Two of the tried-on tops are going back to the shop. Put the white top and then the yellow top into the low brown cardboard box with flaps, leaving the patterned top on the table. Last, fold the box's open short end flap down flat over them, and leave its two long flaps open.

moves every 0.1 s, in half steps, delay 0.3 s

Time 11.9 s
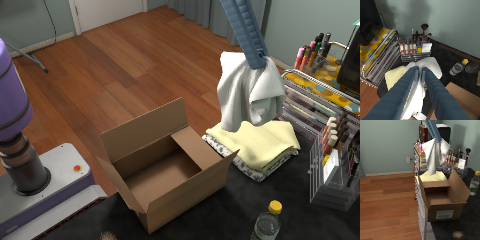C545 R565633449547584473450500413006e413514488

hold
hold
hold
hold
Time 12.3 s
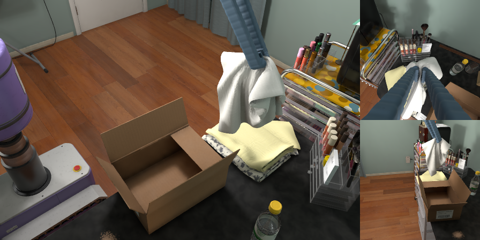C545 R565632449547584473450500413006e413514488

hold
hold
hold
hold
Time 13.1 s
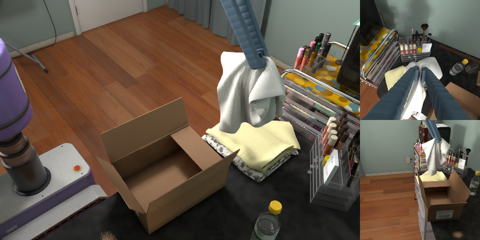C545 R565632449547584473450500413006e413514488

hold
hold
hold
hold
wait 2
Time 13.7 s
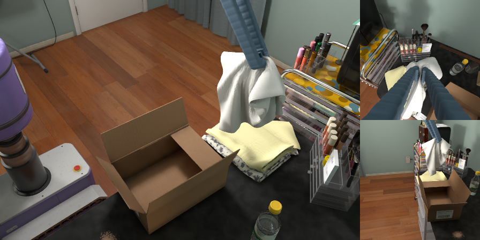C545 R565632449547584473450500413006e413514488

hold
hold
hold
hold
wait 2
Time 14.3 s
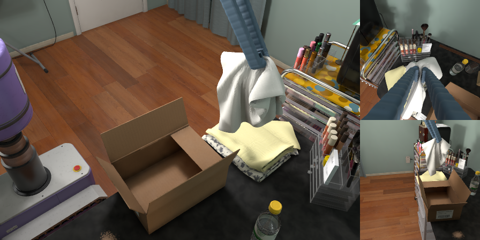C545 R565632449547584473450500413006e413514488

R477482487500494500500
R452464475501488503500
R428446461501482503500
R420444455503480502500
R413452451503480504500
R409454449502480505500
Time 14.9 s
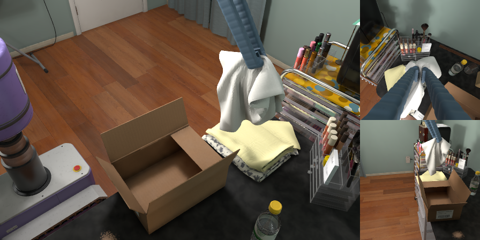C545 R561630447547584475454499411006e408510487

R408464448502478505500
R410474444503474506500
R412486444503472506500
R414494445503470506500
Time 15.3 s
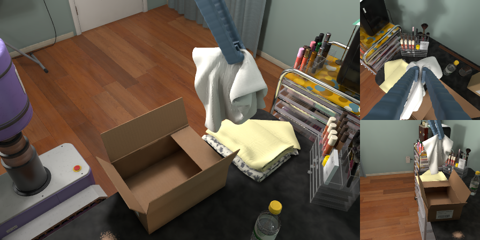C545 R543619436550585483468500405006e390497480

R412498444502470505500
R410500440502472505500
R408506439501474507500
R408512439501474507500
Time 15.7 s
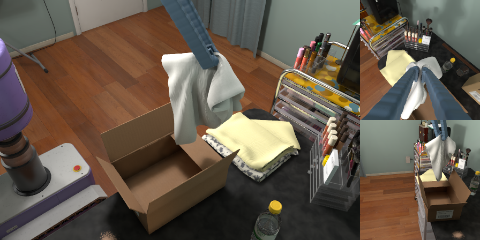C545 R523616425551586494487501401006e377491472

R417530444502474505500
R425552451500476504500
R445578462499484506500
R464594478498492508500
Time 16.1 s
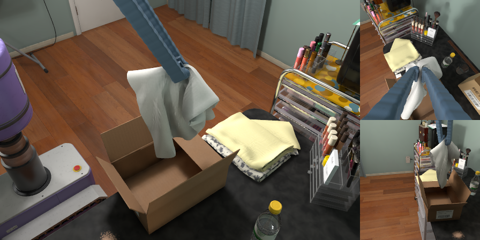C545 R504617412549587505507502400006e369489462

R483606490
R495610497497500505500
R497608501
R499606502498502503500
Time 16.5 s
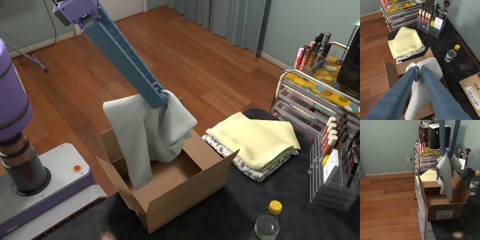C545 R492633404545588512520503402006e369493453

R499608502498502503500
R500608500498500503500
R500608500498500503500
R500606500498500503500
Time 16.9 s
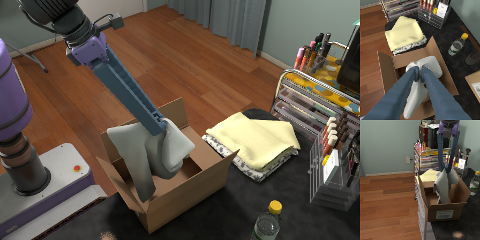C545 R491657403543590511519503402006e378500447

R501602503
R504594505
R509590508
R515584511
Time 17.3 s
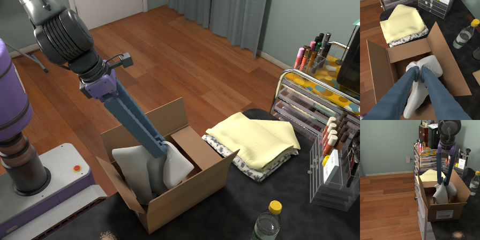C545 R491681403540591511519503402006e388510440

R517584514
R522584517
R528572520
R531560522
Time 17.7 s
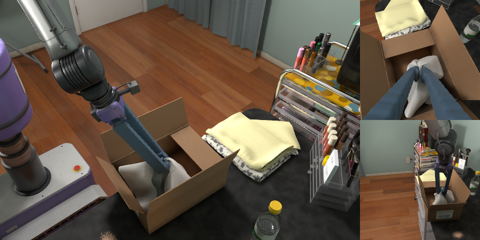C545 R493701405540591510519503402006e397521434

R535544527
R541534530
R542524531
R540518527500500500539
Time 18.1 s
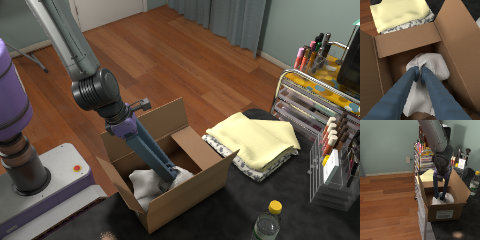C545 R499717409539591510519502402006e407532433

R522506515
R500494500
R492490493
hold
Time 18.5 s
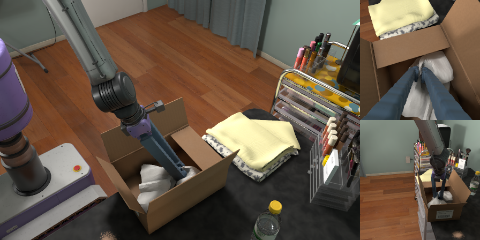C545 R507724415539592510519502402007e414538436

R499498497
hold
hold
hold
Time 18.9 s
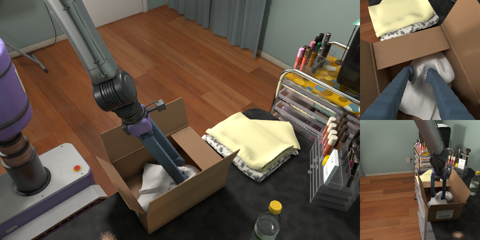C545 R507723415539591510519502402045e414538436

hold
hold
R489472496
R474444492
R462416490498502499500
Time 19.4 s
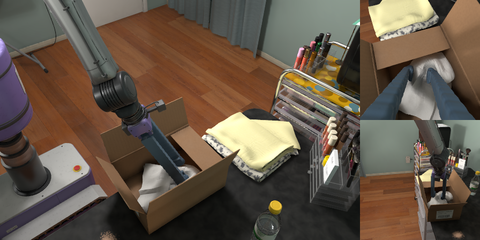C545 R507723415539591510519502402045e414538436

R461406492498504499505
R476400505499508502500
R498404520500512504508
R528434536499514506500
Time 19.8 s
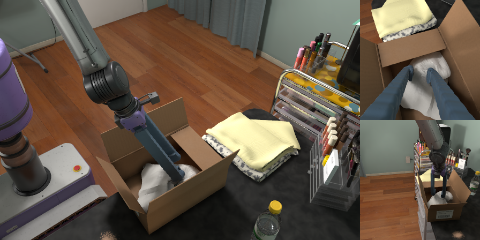C545 R503713413540591509519501402045e408529437

R550464546498514508500
R564484550498514508507
R570492551497516505500
R571496554496518503508
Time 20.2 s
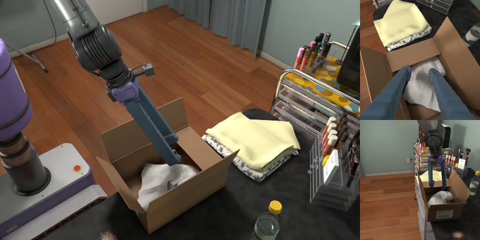C545 R502695417540592505510500401058e400516447

R573498555496518500500
R573498553496518500507
R573498553495518497500
R574500556495520493500
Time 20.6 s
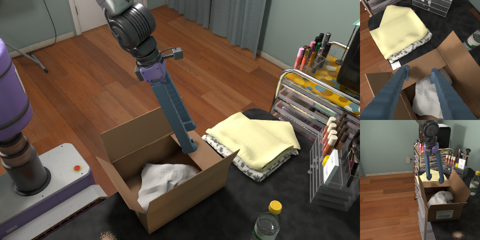C545 R516693428535594498499498400073e409518459

R576502557494522490507
R574506556495522488500
R575512554497520489503
R575518554498520487500
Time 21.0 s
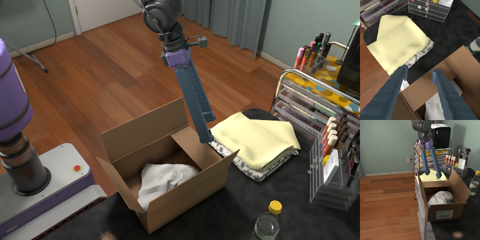C545 R533693440535593490486495401080e418523471

R573524553497522485500
R572530552499522481500
R570532551502522480500
R557530541503518483500
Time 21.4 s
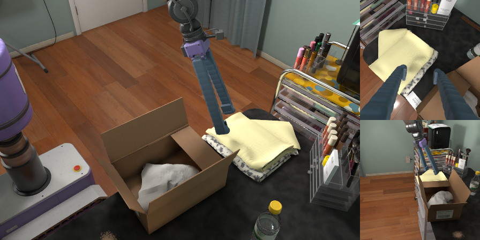C545 R549696452539590482470493405090e427531483

R544526532502514488500
R526512515500508491500
R510502503
hold
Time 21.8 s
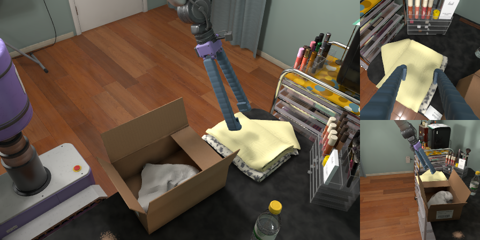C545 R563704463544586475455498411090e435542493

hold
hold
hold
hold
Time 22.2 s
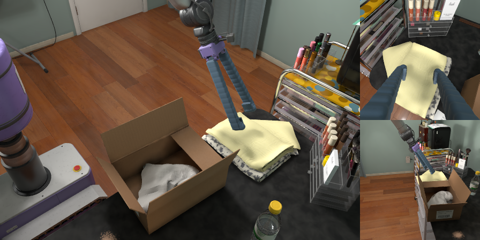C545 R567706465546585474451499413090e437545495

R497496498
hold
hold
hold
R506520494
